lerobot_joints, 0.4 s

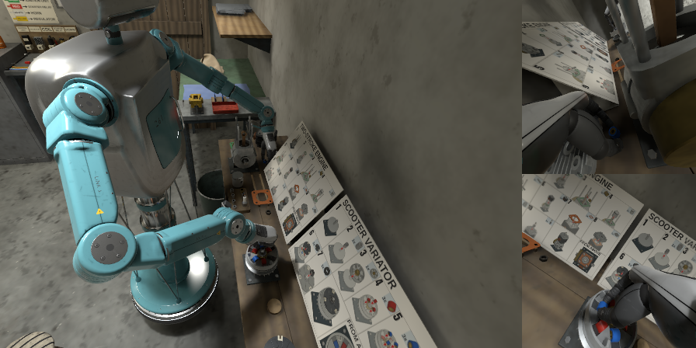R joints 43 56 -71 101 38 -38 49, 458 -234 97, -4 16 -99, 98 21 0, 2, tips 15 35 124, 16 59 125, 7 45 62. L joints 40 43 -60 54 110 -52 -72, 448 310 15, -15 -9 -98, -54 84 0, 15, tips 15 -26 124, 15 -68 125, 7 -43 74. Torso joints 445. Base. Camera 445 -732 836, -1 75 -66, 100 6 6
{"right_j1.pos": 42.6, "right_j2.pos": 55.6, "right_j3.pos": -71.3, "right_j4.pos": 101.3, "right_j5.pos": 37.5, "right_j6.pos": -38.4, "right_j7.pos": 49.4, "right_grip.pos": 2, "right_thumb_x.pos": 15.0, "right_thumb_y.pos": 35.1, "right_thumb_z.pos": 124.0, "right_index_x.pos": 16.0, "right_index_y.pos": 59.4, "right_index_z.pos": 125.2, "right_middle_x.pos": 6.5, "right_middle_y.pos": 44.7, "right_middle_z.pos": 62.3, "left_j1.pos": 40.3, "left_j2.pos": 43.1, "left_j3.pos": -60.4, "left_j4.pos": 54.0, "left_j5.pos": 109.5, "left_j6.pos": -51.9, "left_j7.pos": -71.8, "left_grip.pos": 15, "left_thumb_x.pos": 15.0, "left_thumb_y.pos": -26.1, "left_thumb_z.pos": 123.9, "left_index_x.pos": 15.0, "left_index_y.pos": -68.3, "left_index_z.pos": 125.1, "left_middle_x.pos": 6.6, "left_middle_y.pos": -43.3, "left_middle_z.pos": 73.8, "t1.pos": 445.3, "forward.pos": 0.0, "left.pos": 0.0, "turn_left.pos": 0.0}

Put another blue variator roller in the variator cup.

{"right_j1.pos": 42.6, "right_j2.pos": 55.6, "right_j3.pos": -71.3, "right_j4.pos": 101.3, "right_j5.pos": 37.5, "right_j6.pos": -38.5, "right_j7.pos": 49.4, "right_grip.pos": 6, "right_thumb_x.pos": 15.0, "right_thumb_y.pos": 32.7, "right_thumb_z.pos": 124.2, "right_index_x.pos": 15.9, "right_index_y.pos": 62.5, "right_index_z.pos": 125.7, "right_middle_x.pos": 6.5, "right_middle_y.pos": 44.2, "right_middle_z.pos": 62.9, "left_j1.pos": 40.3, "left_j2.pos": 43.1, "left_j3.pos": -60.4, "left_j4.pos": 54.0, "left_j5.pos": 109.5, "left_j6.pos": -51.9, "left_j7.pos": -71.8, "left_grip.pos": 7, "left_thumb_x.pos": 15.1, "left_thumb_y.pos": -30.6, "left_thumb_z.pos": 123.9, "left_index_x.pos": 15.1, "left_index_y.pos": -61.4, "left_index_z.pos": 125.2, "left_middle_x.pos": 6.6, "left_middle_y.pos": -43.3, "left_middle_z.pos": 73.8, "t1.pos": 445.3, "forward.pos": 0.0, "left.pos": -0.2, "turn_left.pos": 0.0}
